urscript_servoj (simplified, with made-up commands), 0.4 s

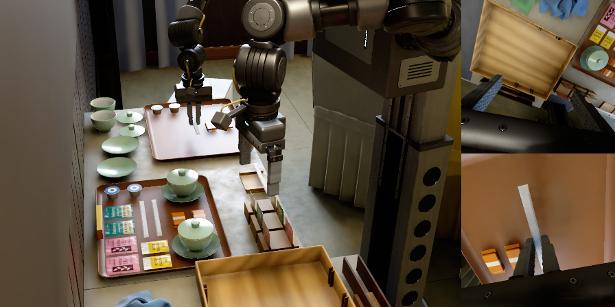R joints 85 58 -121 110 -57 -14 61, 404 -409 63, 0 0 -100, 98 -20 0, 12. L joints 124 38 -131 88 -73 27 134, 563 386 346, 0 0 -100, 0 -100 0, 110. Torso joints 805. Base. Camera 1005 1289 949, -34 -80 -49, -92 39 0
right: servoj([1.4899, 1.0151, -2.1160, 1.9253, -1.0016, -0.2395, 1.0571])
right: rq_move(227)
left: servoj([2.1678, 0.6658, -2.2799, 1.5360, -1.2748, 0.4686, 2.3449])
left: rq_move(0)
set_torso([0.805])
set_base([0.000, 0.000, 0.0000])

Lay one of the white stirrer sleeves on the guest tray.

right: servoj([1.4472, 1.0916, -2.1507, 1.7003, -0.8944, -0.1407, 0.7824])
right: rq_move(233)
left: servoj([2.1672, 0.6651, -2.2806, 1.5339, -1.2748, 0.4691, 2.3434])
